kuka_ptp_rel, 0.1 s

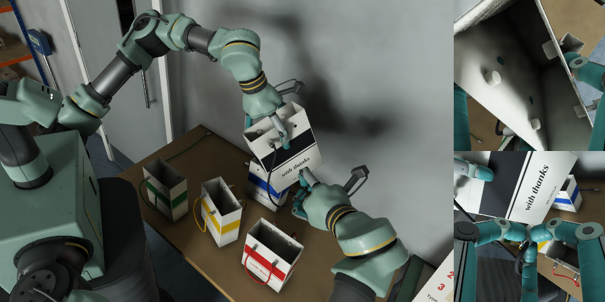R joints 98 51 -76 85 -64 75 -89, 564 -153 1309, 17 87 -46, 29 -49 -82, 6, tips 0 -12 132, 8 5 132, -10 7 133. L joints 130 15 -103 82 -94 87 -47, 565 -2 1337, 42 -20 -89, -1 -98 22, 68, tips 0 48 146, 35 -21 146, -29 -21 145. Torso joints 454. Base. Camera 224 -480 1801, 29 67 -68, 94 -35 6

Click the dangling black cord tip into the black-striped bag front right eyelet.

R: PTP_REL {A1 0.08, A2 -1.66, A3 1.44, A4 -1.19, A5 0.13, A6 -0.09, A7 -4.13}
R: GRIP(7.6)
L: GRIP(52.8)
